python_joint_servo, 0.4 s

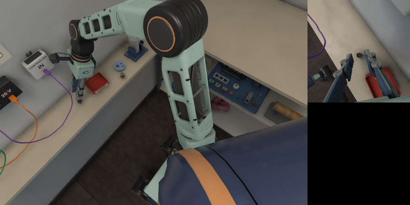R joints 31 25 29 104 16 49 -85, 538 45 73, 14 39 -91, 94 -35 0, 31. Torso joints 231. Base. Camera 44 178 756, 28 -37 -89, -79 -61 0
arm.servo_j([0.543, 0.434, 0.510, 1.808, 0.277, 0.851, -1.476])
arm.gripper.move(0.031)
torso.move(0.231)
base.move(0.000, 0.000, 0.000)

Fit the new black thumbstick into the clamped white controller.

arm.servo_j([0.533, 0.455, 0.509, 1.824, 0.277, 0.812, -1.476])
